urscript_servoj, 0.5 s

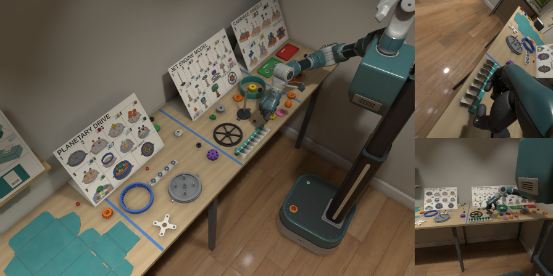R joints 42 20 -67 106 59 -67 -19, 387 135 101, 0 0 -100, 1 100 0, 15, tips 17 25 106, 18 67 107, 6 43 74, -10 41 66, -21 39 60. Torso joints 827. Base. Camera 29 1214 1351, 34 -51 -79, -83 -55 0
servoj([0.7393, 0.3430, -1.1768, 1.8417, 1.0212, -1.1755, -0.3249])
rq_move(216)
set_thumb([0.017, 0.025, 0.106])
set_index([0.018, 0.067, 0.107])
set_middle([0.006, 0.043, 0.074])
set_ring([-0.010, 0.041, 0.066])
set_little([-0.021, 0.039, 0.060])
set_torso([0.827])
set_base([0.000, 0.000, 0.0000])

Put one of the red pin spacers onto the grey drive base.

servoj([0.7793, 0.2768, -1.1430, 1.4791, 1.1784, -1.0854, -0.6453])
rq_move(217)
set_thumb([0.018, 0.026, 0.106])
set_index([0.018, 0.068, 0.107])
set_ring([-0.010, 0.040, 0.066])
set_little([-0.022, 0.039, 0.060])
set_base([0.000, 0.000, -0.0001])
